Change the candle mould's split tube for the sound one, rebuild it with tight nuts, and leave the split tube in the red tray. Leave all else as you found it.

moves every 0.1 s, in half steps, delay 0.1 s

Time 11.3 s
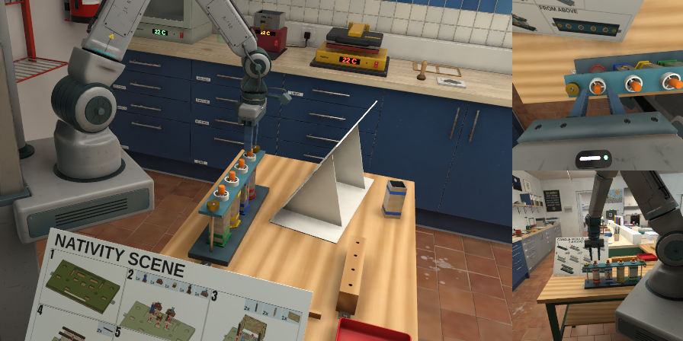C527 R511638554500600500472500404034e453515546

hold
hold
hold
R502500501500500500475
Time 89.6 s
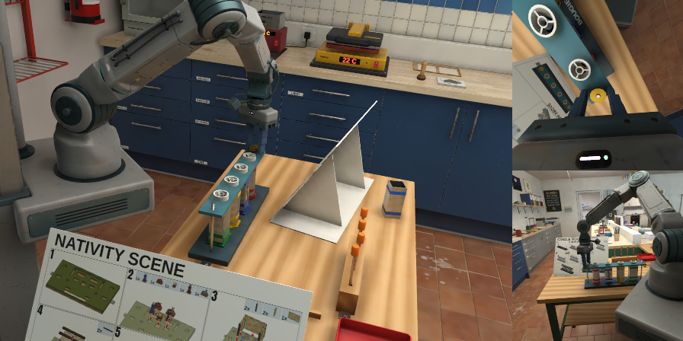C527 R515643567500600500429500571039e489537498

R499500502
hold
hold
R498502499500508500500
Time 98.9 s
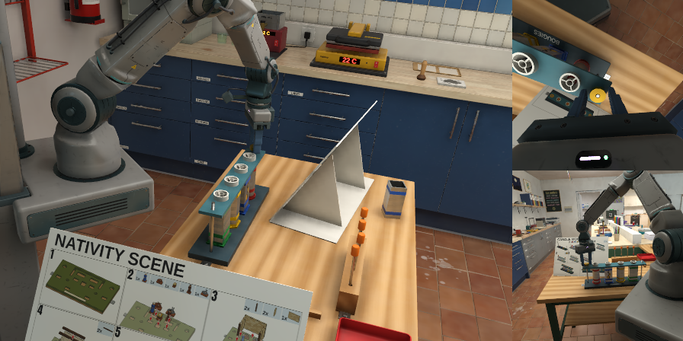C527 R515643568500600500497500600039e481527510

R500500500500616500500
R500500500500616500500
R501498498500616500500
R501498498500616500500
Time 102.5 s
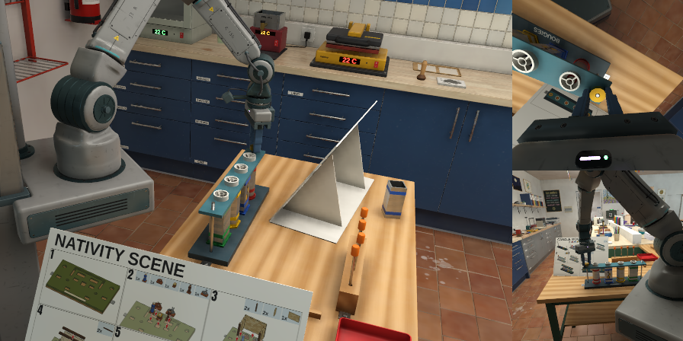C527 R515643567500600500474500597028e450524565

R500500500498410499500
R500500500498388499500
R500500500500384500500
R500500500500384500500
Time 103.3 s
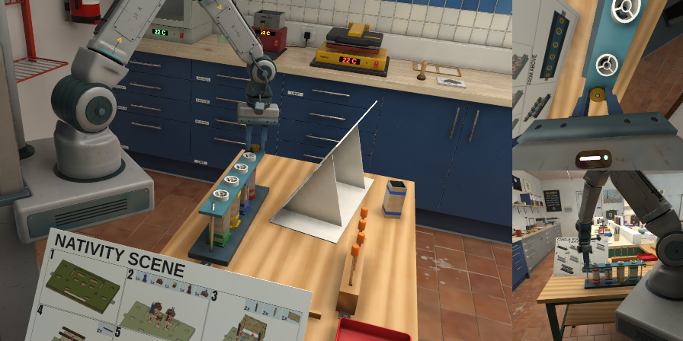C527 R515643567500600500404500471028e457520551

R500500500500384500500
R500500500500384500500
R498500499500384500500
R498500499500386500500
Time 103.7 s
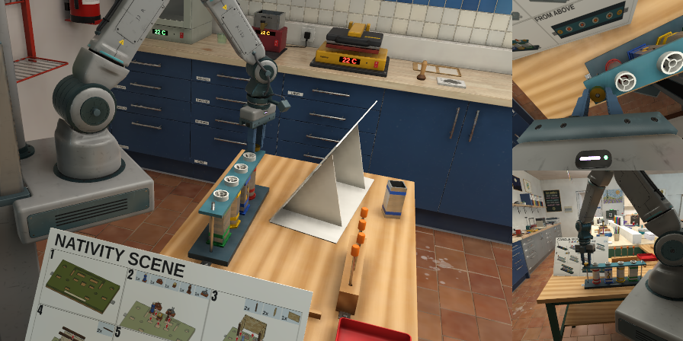C527 R515643567500600500450500413028e460519546

R498500499500386500500
R498500499500384500500
R498500499500384500500
R498500499500386500500
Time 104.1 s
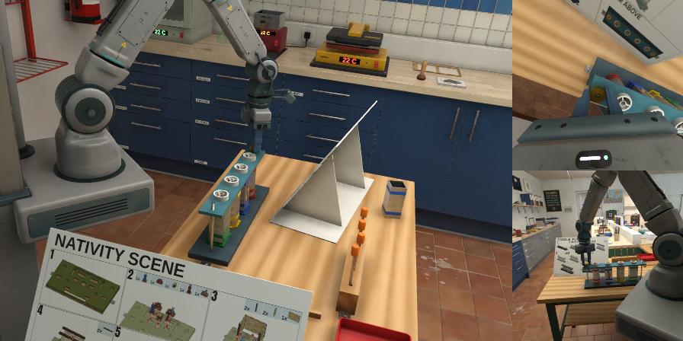C527 R515643568500600500532500405028e463518539

R499500498500386500500
R499500498498384499500
R499500498498384499500
R499500498500384500500
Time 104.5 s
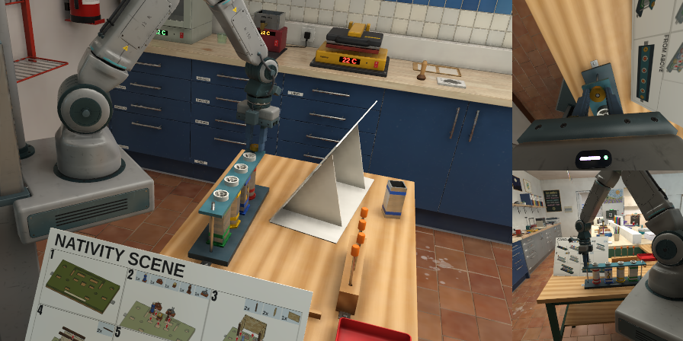C527 R515643568500600500592500461028e467519533

R499500498500384500500
R499500498500386500500
R499500498500386500500
R501500498500384500500
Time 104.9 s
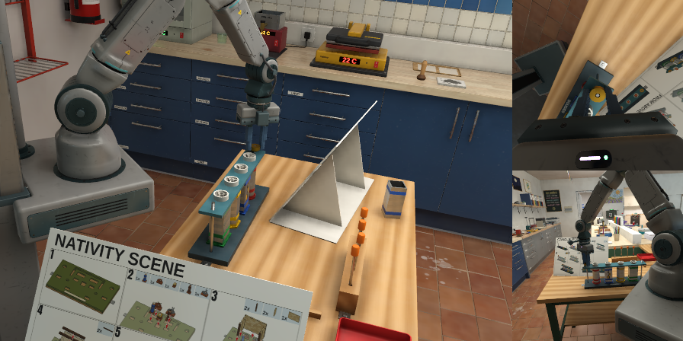C527 R515643568500600500590500544028e471520526

R501500498500384500500
R501500498500386500500
R501500498500386500500
R501500498500384500500
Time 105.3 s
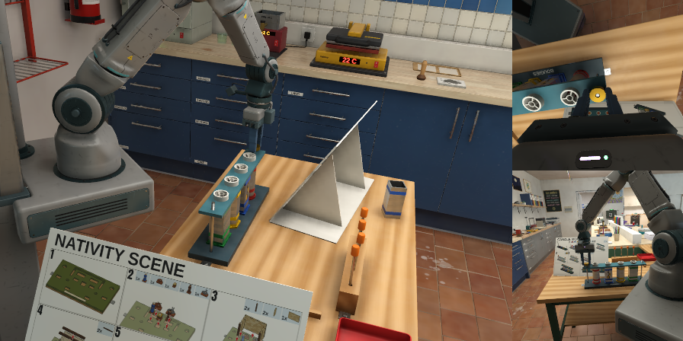C527 R515643568500600500527500596028e475523519

R501500498500384500500e530524452
R501500498500384500500
R501500498500392500500
R501500498500432500500
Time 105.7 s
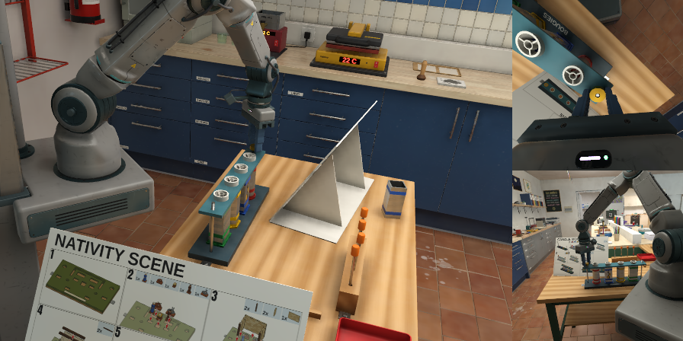C527 R515643568500600500445500584028e481527509

hold
R501500498500496500500
hold
hold
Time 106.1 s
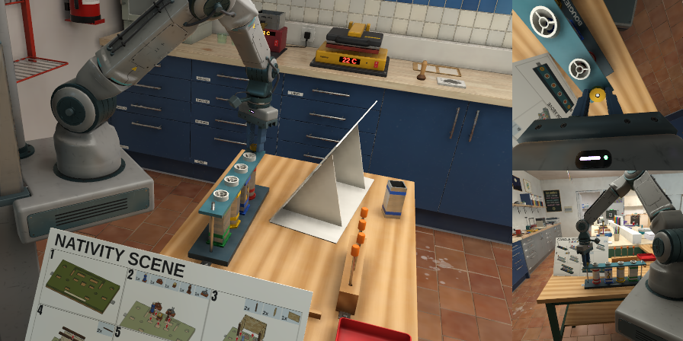C527 R515643568500600500429500570028e483529506

R501500498500502500511
hold
hold
R498500501
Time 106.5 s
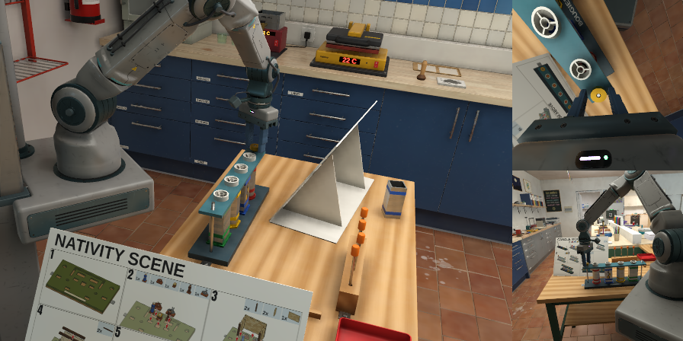C527 R515643567500600500429500571039e483529506

hold
R499500502
R499500502500508500500
R500500500500550500500
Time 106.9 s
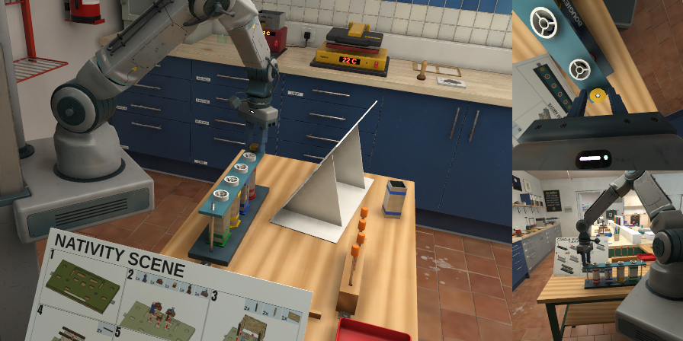C527 R515643568500600500430500571039e483529507

R500500500500594500500
R499500502500616500500
R499498502501622498500
R500498500500622500500e476480535
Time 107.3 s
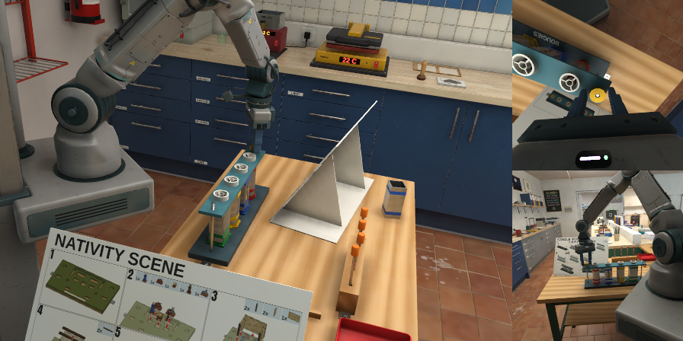C527 R515643568500600500490500599039e479526512

R500498500500622500500
R502500499500622500500
R501500498500622500500
R500500500500622500500
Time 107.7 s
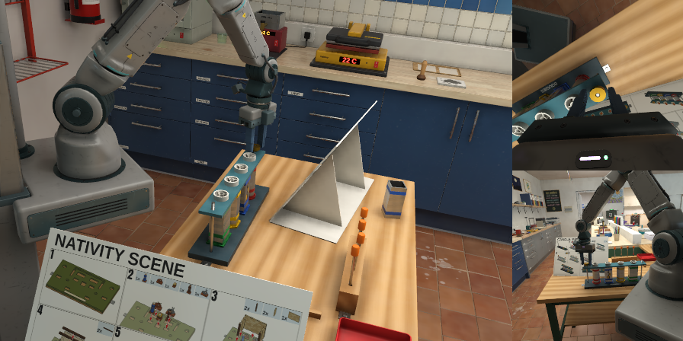C527 R515643568500600500579500561039e473521522

R498500499500622500500
R500500500500622500500
R500500500500622500500
R500498500500622500500
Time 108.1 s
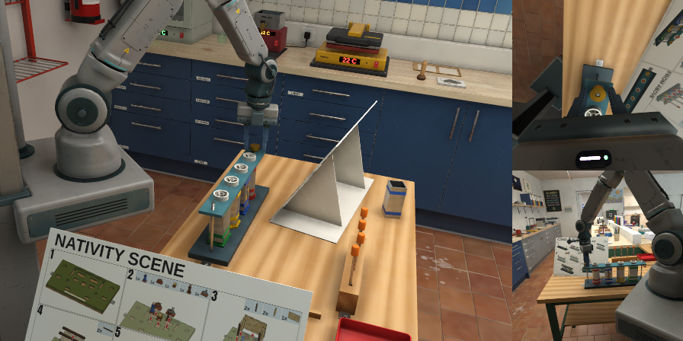C527 R515643567500600500599500487039e470519528

R500498500500620500500
R500500500500620500500
R500500500502622501500
R500500500502622501500
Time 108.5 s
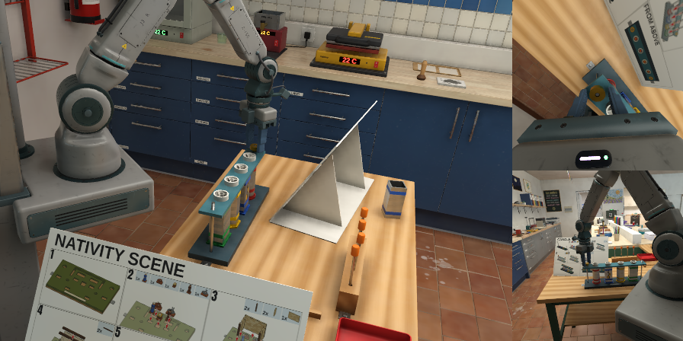C527 R515643567500600500552500415039e465518535

R500500500500622500500
R500500500500622500500
R500500500500622500500
R498500499502620501500
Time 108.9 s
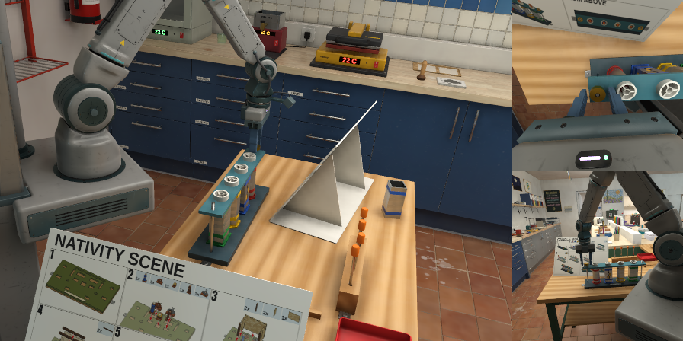C527 R515643567500600500455500411039e460518544

R500500500502620501500
R500500500499622502500
R500500500499622502500e485506531
R500500500500622500500
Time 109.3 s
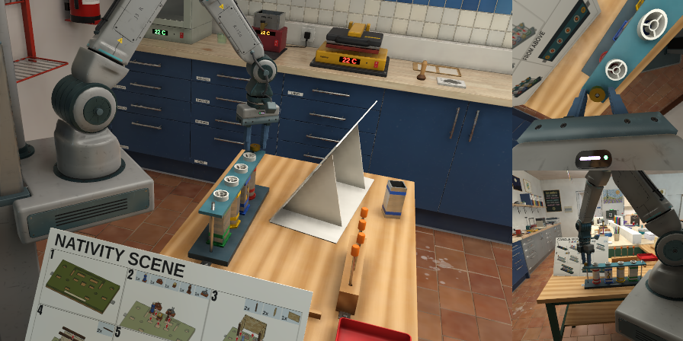C527 R515643567500600500402500479039e457520551

R500500500500622500500
R500500500500622500500
R500500500500612500500
R500500500500572500500
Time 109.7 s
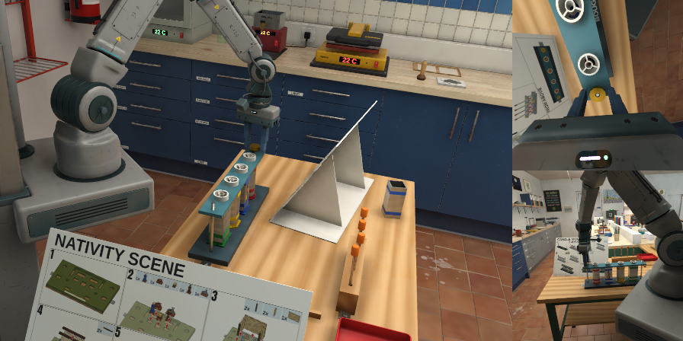C527 R515642567500600500421500562039e453522559

R500500500500528500460
hold
hold
hold
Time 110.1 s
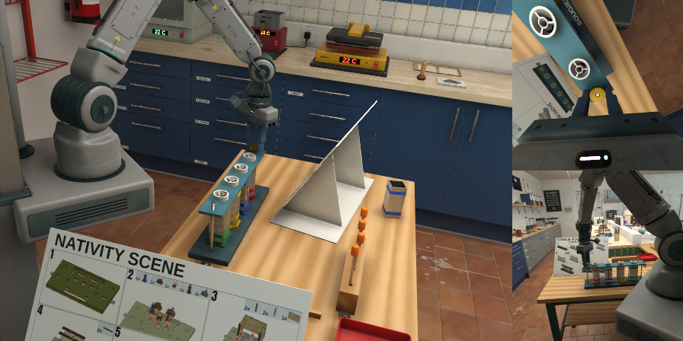C527 R515643567500600500430500571028e452522560

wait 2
R500500500500490500500
R500500500500450500500
R500500500500406500500
R500500500500384500500
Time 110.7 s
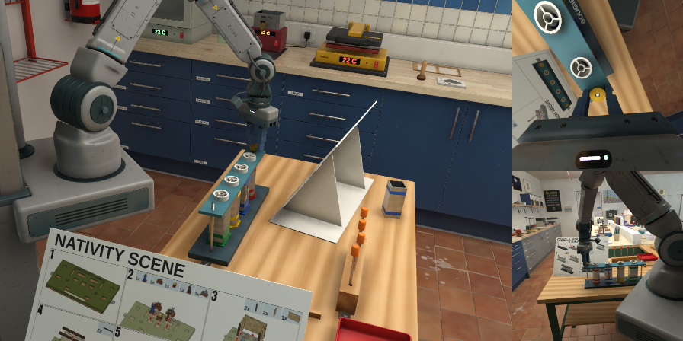C527 R515643567500600500420500560028e453522559

R500500500501380498500
R500500500501380498500
R500500500500380500500
R500500500500382500500
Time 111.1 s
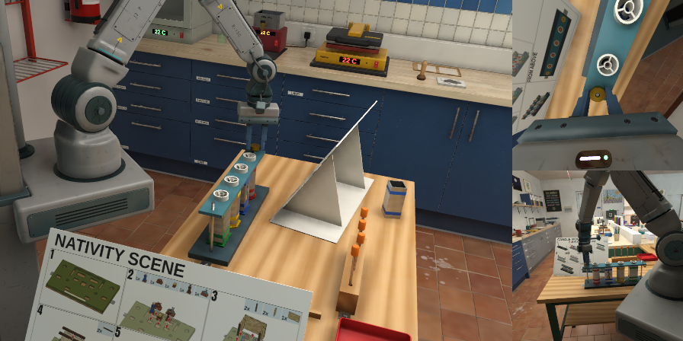C527 R515642567500600500406500467028e458519549

R500500500501382498500
R500500500501380498500
R500500500500380500500
R498500499500380500500
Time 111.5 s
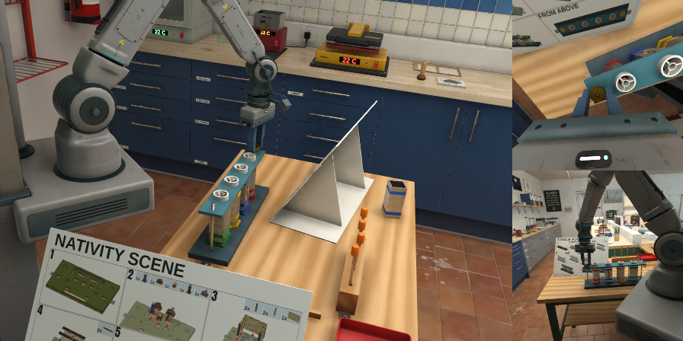C527 R515642567500600500455500411028e461518544

R498500499500380500500
R498500499498380499500
R498500499498380499500
R498500499498380499500e521504460
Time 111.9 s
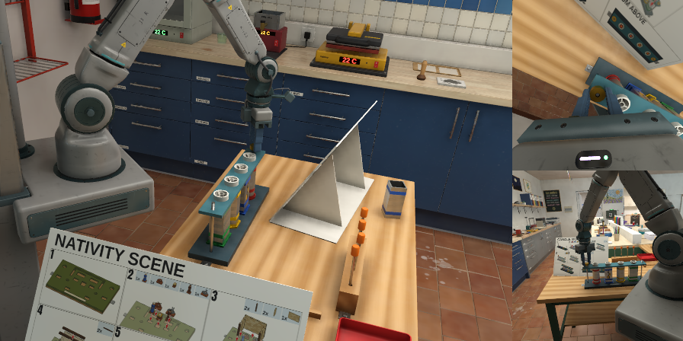C527 R515642567500600500550500413028e465518536

R498500499498380499500
R498500499500380500500
R498500499500380500500
R498500499498380499500
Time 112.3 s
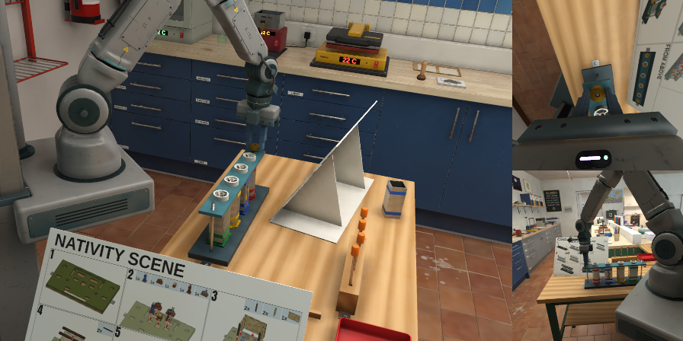C527 R515642568500600500599500484028e470519527

R498500499498380499500
R498500499500380500500
R498500499500380500500
R498500499500380500500
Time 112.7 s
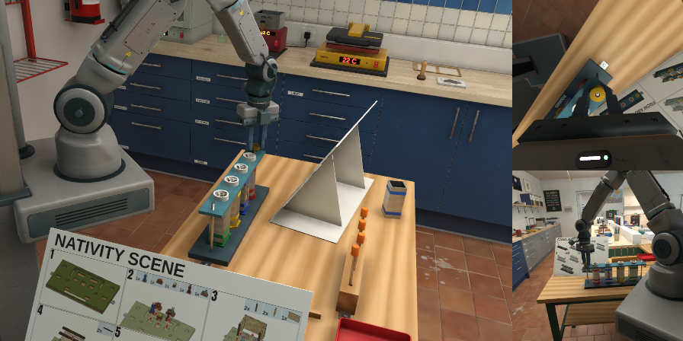C527 R515642568500600500575500566028e474522520

R498500499500380500500
R498500499499382502500
R501500498499382502500
R501502498500380500500
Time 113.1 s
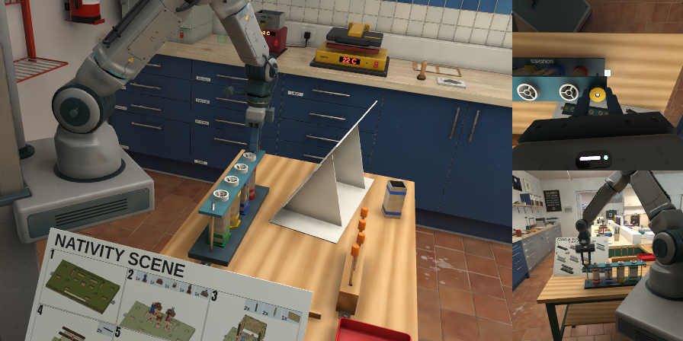C527 R515642568500600500497500600028e479525512

R498500499500388500500
R498496499500430500500
R501494498500474500500
hold
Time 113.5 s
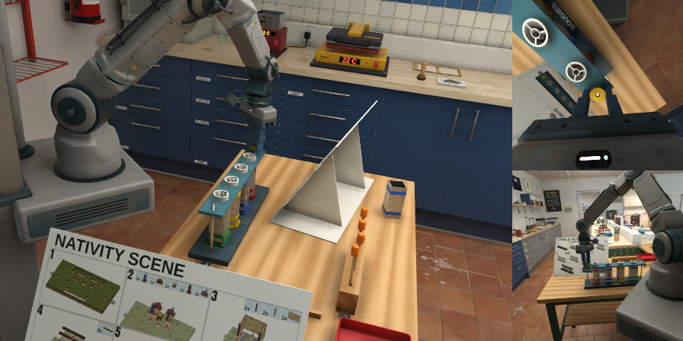C527 R515642568500600500437500578028e482528507

R500498500
hold
hold
R498476499
R498456501500504500500
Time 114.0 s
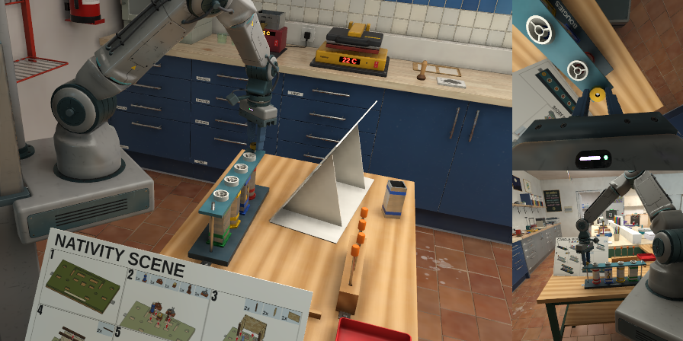C527 R515641568500600500437500578028e481528507

R498458506500526500500
R498476516500552500500
R497490526499580502500
R496498530500598500500
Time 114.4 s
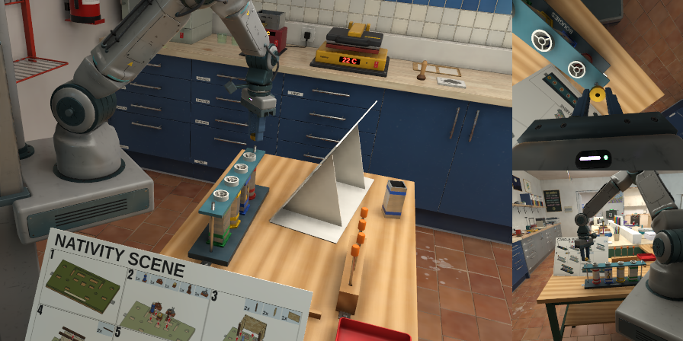C527 R515634569500600500453500588028e477524508

R495504532500606500500
R495510532500610500500
R497512532500610500500
R497516532501610498500
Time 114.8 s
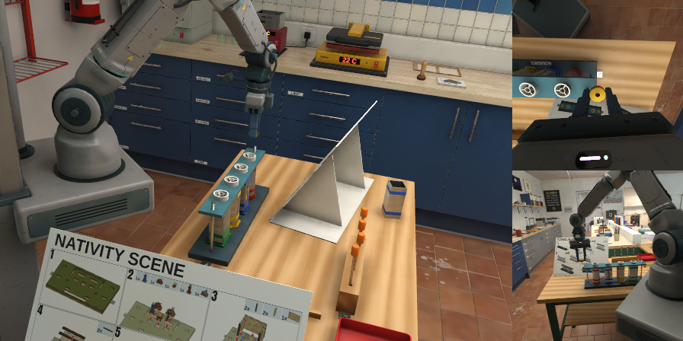C527 R514635576500600500527500596028e474522519

R495522532501610498500
R495530532500610500500
R495542532500610500500
R495554532500610500500
